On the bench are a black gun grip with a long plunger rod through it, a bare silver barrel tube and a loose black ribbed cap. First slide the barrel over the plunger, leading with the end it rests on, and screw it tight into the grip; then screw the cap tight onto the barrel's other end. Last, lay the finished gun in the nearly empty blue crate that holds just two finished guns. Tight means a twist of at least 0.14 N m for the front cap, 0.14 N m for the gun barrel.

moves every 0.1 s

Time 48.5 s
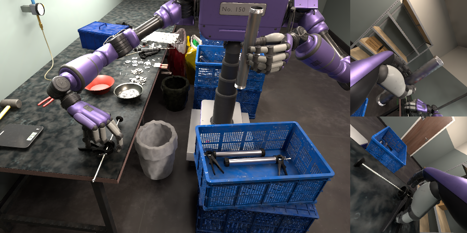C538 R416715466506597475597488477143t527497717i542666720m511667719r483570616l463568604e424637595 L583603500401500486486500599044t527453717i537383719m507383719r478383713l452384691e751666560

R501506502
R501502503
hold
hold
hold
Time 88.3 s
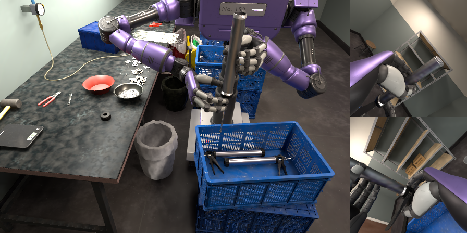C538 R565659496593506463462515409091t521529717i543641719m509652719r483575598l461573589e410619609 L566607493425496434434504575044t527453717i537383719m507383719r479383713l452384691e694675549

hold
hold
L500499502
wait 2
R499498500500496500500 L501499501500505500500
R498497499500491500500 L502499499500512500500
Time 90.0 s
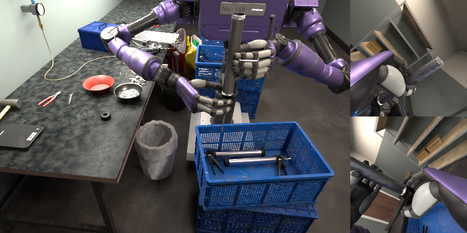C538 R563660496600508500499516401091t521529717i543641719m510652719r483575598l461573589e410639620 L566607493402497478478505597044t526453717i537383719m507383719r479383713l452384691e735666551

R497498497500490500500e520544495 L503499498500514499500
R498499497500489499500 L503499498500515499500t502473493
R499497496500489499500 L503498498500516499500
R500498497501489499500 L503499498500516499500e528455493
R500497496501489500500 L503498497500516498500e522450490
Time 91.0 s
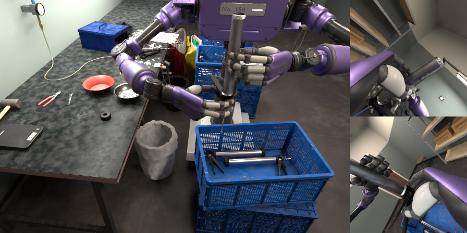C538 R561660495592508539538516409091t521529717i543640719m510652719r483575598l461573589e426657607 L566607492406498534534506594044t526453717i537383719m507383719r479383713l452384691e758624545

R500498498501493501500 L500498499501507498500
R500498498501493500500 L500499499500507497500
R501498498501493500500 L500498499500509497500t503472493
R502497498500491501500 L499498498500512497500
R501497497500489501500e528493464 L498498497500513497500
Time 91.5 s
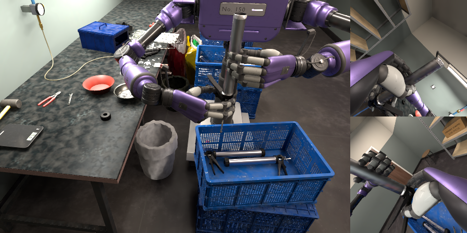C538 R560659494585509552551516415091t522529717i543640719m510652718r483575598l461573589e433656598 L567607492414497551551506586044t527453717i537383719m507383719r479383713l452384691e753599539

R501499496501489501500 L498499498499514496500
R502498496501488501500 L497498498499516497500
R503497495500485501500 L495498498499519497500
R503498494500482501500 L494499497499521497500
R503499494500482501500 L494499497499522497500
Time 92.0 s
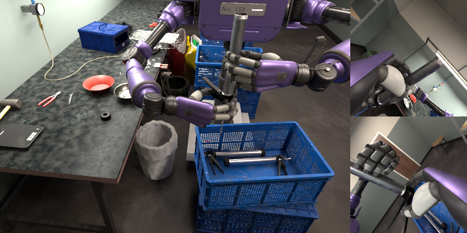C538 R559659492568508573571517431091t523529717i543641719m510652718r483575598l461573589e449652579 L567607491437500578578505563044t526453717i537383719m507383719r479383713l452384691e730583531

R504498496500483501500 L494499499500520498500
R503497499499485501500 L493498501500517499500
R503496500499488501500 L495499503500513499500
L497499503500507500500
Lt504472493i499515496m500507498r500506498
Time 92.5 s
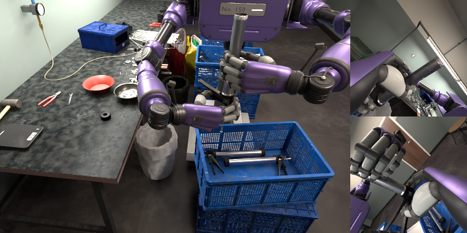C538 R559659491550509586584517449091t523529717i543641719m510652718r483575598l461573589e468644564 L566607491462503593593504537044t526453717i537383719m507383719r479383713l452384691e704585526

hold
hold
Lt502483496i500509498m500504499r500503499
Lt500497500i500502500m500501500r500501500
Lt500501500i500499500m500499500r500498500l500499500
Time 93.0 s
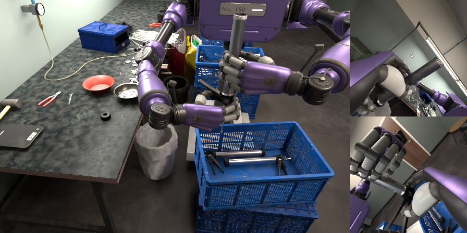C538 R559659491550509586584517449091t522529717i543641719m510652718r483575598l461573589e468644564 L566607491462502593593504538046t527454718i537383719m507383719r479383713l452384691e704586525

Lt500502500i500497500m500497500r500497500l500497500
Lt500503500i500496500m500496500r500496500l500495500
Lt500506500i500494500m500493500r500492500l500491500
Lt500509500i500492500m500492500r500491500l500486500
Lt500506500
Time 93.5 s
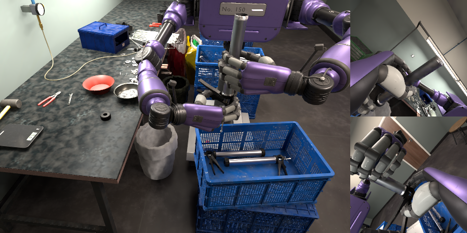C538 R559659491550509586584518449091t523529717i543641719m510652718r483575598l461573589e468644564 L566607491462502592592504538060t527461718i537376719m507375719r479374713l452374692e704586525

hold
hold
hold
hold
R499499503500505500500 L502499503500493500500e508501501
R497500505500510500500 L503500505500486500500
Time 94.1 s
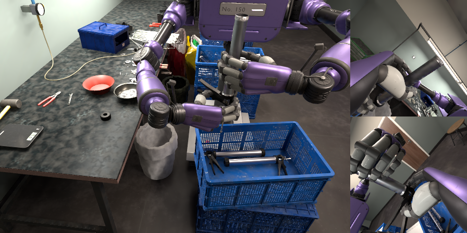C538 R559660491553510584582518446091t524529717i543641719m509652718r483575598l461573589e466645565 L566607491456501590590504544066t526464718i537372719m507372719r479371713l452367691e707584526

R496500507500514499500e470514522 L505499507501481499500
R496499507500516499500 L505500507501479499500
R495501507501518499500 L505500506500477499500
R495501508501519499500 L505500507500476499500
R496500508501518499500 L504500509500478499500
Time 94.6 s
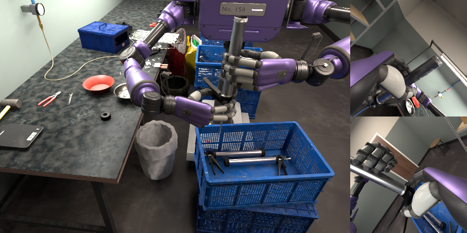C538 R559661493575510565563518424091t524529717i543641719m509652718r483575598l461573589e443653585 L565608492424501565565503576066t526464718i537372719m507372719r479371713l452367691e740583534

R497499507501515499500 L503501508500482499500e528517510
R498500506501512498500 L502501506501485500500
R498500505501511498500 L500501505501487501500
R499500505501510499500 L500502506501489501500
R499498504500508499500 L500500505501492502500
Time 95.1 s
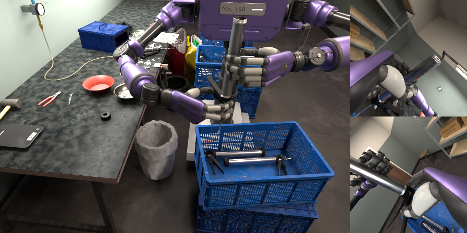C538 R559662495588509547545518413091t524529717i543641719m509652718r483575598l461573589e430656601 L565609493409503541541502591066t526464718i537372719m507372719r479371713l452367691e757600541

R499498504500506499500 L499500505501494502500
R500498504501505499500 L498501505501494502500
R500499504501505499500 L498500506501494503500
R500499504500506499500e498503503 L499500505500493503500e490551504
R499499504500506499500 L498500504500493503500
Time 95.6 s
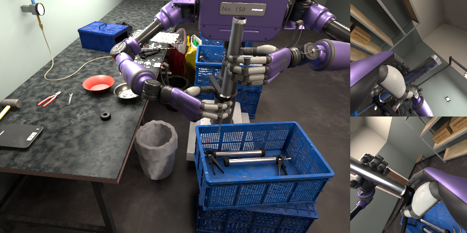C538 R559663495593508537535517408091t523529717i543641719m509652718r483575598l461573589e424656609 L565609493404504526526502596066t526464718i537372719m507372719r479371713l452367691e758626545

R499499504500507499500 L497500505500492503500
R500499505500509499500 L497500506501489503500e481551507
R501500507500510500500 L497500507501487503500
R501500507501511500500 L496499508500486503500
R501501507501513499500 L495501507500484503500
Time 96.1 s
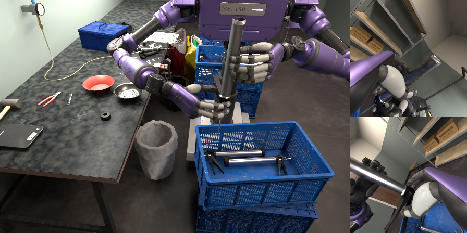C538 R560663496598508518517518403091t523529717i543641719m509652718r483575598l461573589e417654619 L565610493400504500500501600067t526464718i537372719m507372719r479371713l452367691e749651549

R502501507500515499500 L494501507500481503500e451554506
R503501509500516499500 L493499508500479503500e445547504
R503500507500511499500 L493498506500484503500e454533503
R502498505500506500500 L493498504500491503500e470520502
R504499502501503501500 L494501501500495502500
